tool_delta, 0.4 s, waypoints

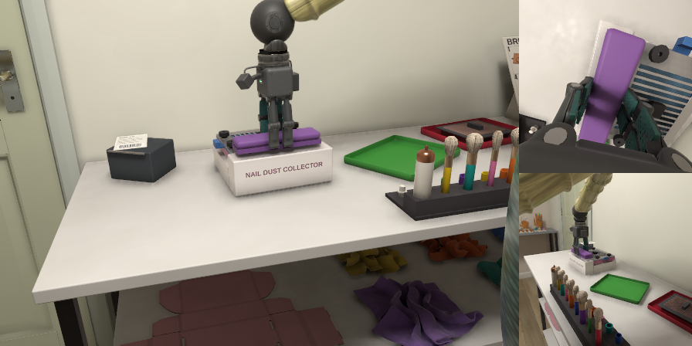R 24 273 909, 0 100 0, -28 0 96, 50. Base. Camera 387, -2 37 93, 100 4 0

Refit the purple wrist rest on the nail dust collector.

R497500503500500499496 B500500500
